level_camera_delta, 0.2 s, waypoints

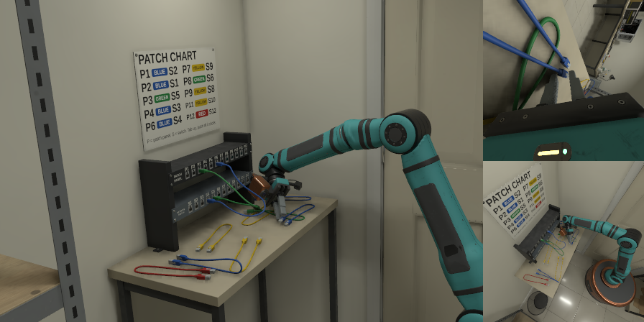R 102 573 1592, 6 56 -82, 40 -77 -50, 22. Camera 599, -1 23 97, 100 6 0

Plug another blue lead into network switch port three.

R499486517506502508501
